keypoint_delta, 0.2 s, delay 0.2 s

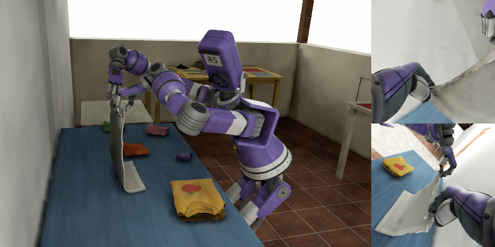R -311 408 1503, -18 98 -3, 20 0 -98, 0, tips 17 41 123, 23 56 125, 4 57 126, -13 50 122. L -239 408 1284, -24 97 -8, 93 25 28, 0, tips 11 -46 122, 19 -54 125, 3 -55 125, -13 -49 122. Base. Camera 1560, 1 32 95, 100 -5 0

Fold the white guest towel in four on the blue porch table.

R477535487486497494484497503t502526487i497483493m500490495r500500500 L470534489506500503506501502t508477488i501518492m502508497r500500500 B500500500
